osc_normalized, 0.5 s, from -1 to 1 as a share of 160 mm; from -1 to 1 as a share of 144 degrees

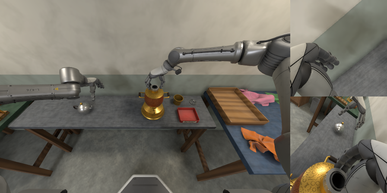R 638 -64 252, -1 -1 -100, 8 100 -1, 57, tips 13 15 134, 26 87 135, 7 88 135, -11 82 132. L 636 319 204, 0 0 -100, -99 10 0, 104, tips 9 10 133, 25 -112 134, 7 -113 136, -11 -113 131. Base. Head 0 46. Camera 137 0 684, 69 0 -72, 0 -100 0

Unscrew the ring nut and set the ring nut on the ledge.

[-0.011, 0.014, 0.000, -0.003, 0.001, -0.225, -0.21, 0.000, 0.000, 0.000, -0.004, -0.001, 0.000, -0.006, -0.004, 0.000, 0.000, 0.018, 0.000, 0.002, 0.005, -0.003, 0.000, 0.000, 0.000, -1.00, 0.000, 0.000, 0.000, 0.000, 0.000, 0.000, 0.000, 0.000, 0.000, 0.000, 0.000, 0.000, 0.000, 0.000, 0.000, 0.000, 0.000]
